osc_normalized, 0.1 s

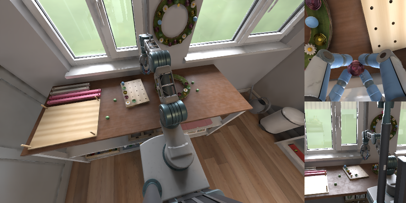R 734 45 901, 0 0 -100, 82 58 0, 27, tips 0 -21 156, 22 0 157, 0 25 157, -24 0 157. Base. Camera 10 148 1490, 56 -12 -82, -21 -98 0

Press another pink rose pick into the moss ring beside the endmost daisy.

[0.004, -0.138, -0.003, 0.001, -0.001, -0.083, 0.85, 0.000, 0.000, 0.000, 0.000, 0.000, 0.000, 0.000, 0.000, 0.000, 0.000, 0.000, 0.000, 0.000, 0.000, 0.000]
